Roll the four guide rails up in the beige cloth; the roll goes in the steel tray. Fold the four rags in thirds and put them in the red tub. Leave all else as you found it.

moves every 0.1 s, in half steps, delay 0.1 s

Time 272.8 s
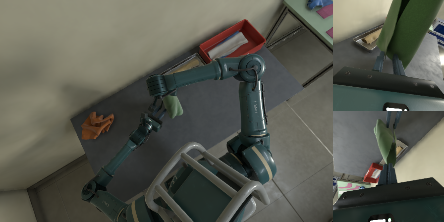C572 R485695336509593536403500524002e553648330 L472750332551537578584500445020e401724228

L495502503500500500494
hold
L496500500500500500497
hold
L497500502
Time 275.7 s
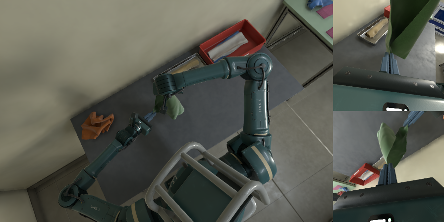C572 R487698334499595530400501494002e560651333 L461742323554551567578501437002e391699225

R510510489494468501500 L475472466487510510500
R511510491494470501500 L477472467487510510500
R512510488494470501500 L481474469488510512500
R510510489494470501500 L484474470488510512500
R512510488494472501500 L486474469490508511500
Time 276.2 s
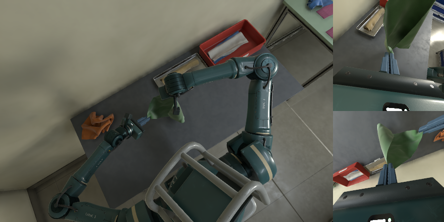C572 R490701331491597523406499466002e567656335 L455735314554563556571501430002e388691219

R512512485494472501500 L487474468490508511500
R513512483494470501500 L489474467488510512500
R515512482494470501500 L490472464488510512500
R515512479494470501500 L493472462488508512500e500466488
R515512479495470503500e527512498 L495472461490508513500e500468488
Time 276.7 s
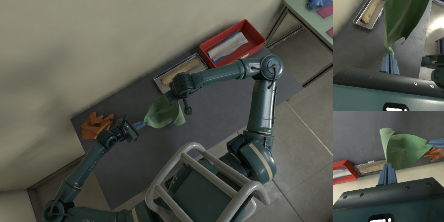C572 R493704327484598515418495443002e574661336 L451728305551573545565500424002e388685215

R517514478495470503500 L496472463490508513500
R517514478495470503500 L497476464491508512500
R517514478495472503500 L499478463490508511500
R517514478495474503500 L501482464490506511500
R516514473495474503500 L503484463490506513500
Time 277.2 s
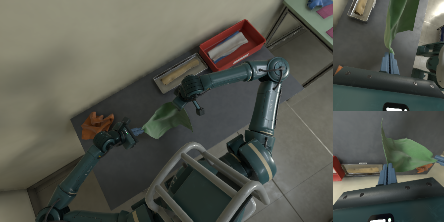C572 R497707321479598505437490423002e581665336 L451721295545582535560501420002e388679212

R516514473494474506500 L505484462490506513500
R519516470493472507500 L506484461490508513500
R521518469493472507500 L510486459491508515500
R521516466493472507500 L510488456492506514500
R520516467493474507500 L510488459491506512500
